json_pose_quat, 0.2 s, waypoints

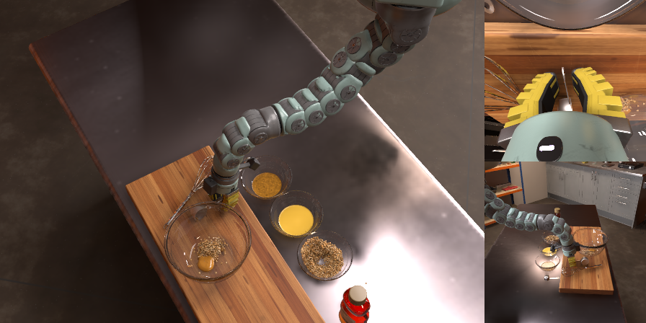R 525 -386 50, 16 -13 -98, 63 78 0, 20. Camera 1414 -54 1635, -53 -16 -83, -20 98 -6
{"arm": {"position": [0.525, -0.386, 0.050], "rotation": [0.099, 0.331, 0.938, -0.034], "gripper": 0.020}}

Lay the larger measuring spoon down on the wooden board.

{"arm": {"position": [0.525, -0.386, 0.053], "rotation": [0.100, 0.331, 0.938, -0.035], "gripper": 0.018}}
